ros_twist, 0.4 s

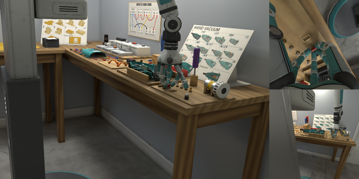R 470 -271 883, 0 0 -100, 0 100 0, 81, tips 0 -121 125, 17 -5 148, 8 10 147, -7 10 147, -16 -5 147. Base. Camera -221 -1229 1179, 46 84 -27, 88 -47 4

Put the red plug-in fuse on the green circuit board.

twist: {linear: {x: 0.000, y: 0.000, z: 0.000}, angular: {x: 0.00, y: 0.00, z: 0.00}}
gripper: {position: 0.079}
thumb: {thumb_x: 0.000, thumb_y: 0.007, thumb_z: 0.005}
index: {index_x: -0.007, index_y: 0.002, index_z: -0.005}
middle: {middle_x: 0.000, middle_y: 0.000, middle_z: 0.000}
ring: {ring_x: 0.000, ring_y: 0.000, ring_z: 0.000}
little: {little_x: 0.006, little_y: 0.001, little_z: -0.003}
cmd_vel: {linear: {x: 0.000, y: 0.000}, angular: {z: 0.000}}
